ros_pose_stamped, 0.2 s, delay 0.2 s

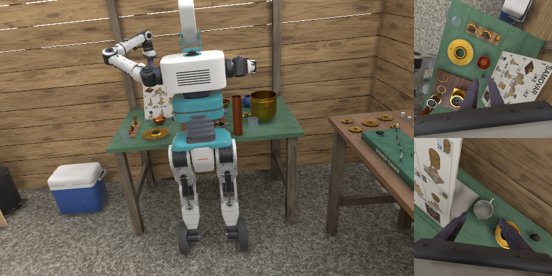R 655 -63 850, 43 21 -88, 49 -87 3, 93. L 461 299 1096, 0 0 -100, 87 49 0, 24. Base. Camera -1606 -91 1619, 89 3 -45, -1 -100 -10
right_pose: {position: {x: 0.6552, y: -0.0632, z: 0.8501}, orientation: {x: -0.936, y: -0.249, z: -0.243, w: 0.047}}
right_gripper: {position: 0.0929}
left_pose: {position: {x: 0.4612, y: 0.2995, z: 1.0957}, orientation: {x: 0.503, y: 0.864, z: 0.000, w: 0.001}}
left_gripper: {position: 0.0239}
base: {forward: 0.0000, left: 0.0000, turn_left: 0.000}

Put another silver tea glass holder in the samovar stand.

right_pose: {position: {x: 0.6647, y: -0.0576, z: 0.8387}, orientation: {x: -0.941, y: -0.217, z: -0.253, w: 0.057}}
left_pose: {position: {x: 0.4611, y: 0.2993, z: 1.0958}, orientation: {x: 0.503, y: 0.864, z: -0.001, w: 0.001}}
base: {forward: -0.0001, left: 0.0000, turn_left: 0.000}
